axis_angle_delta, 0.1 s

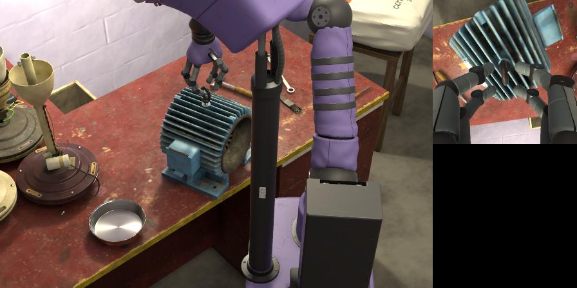R 404 326 300, 0 0 -100, -57 82 0, 26, tips 18 -21 146, 18 21 146, -18 20 146, -18 -21 146. Camera -1092 129 1485, 73 8 -68, 10 -100 -2

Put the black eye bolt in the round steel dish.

position: 0.0 0.0 -1.5; rotation: 0.04 -0.34 -0.94 0.3; gripper: 2.7; thumb: 0.0 0.0 0.0; index: 0.0 0.1 0.0; middle: 0.0 0.2 0.0; ring: 0.0 -0.1 0.0
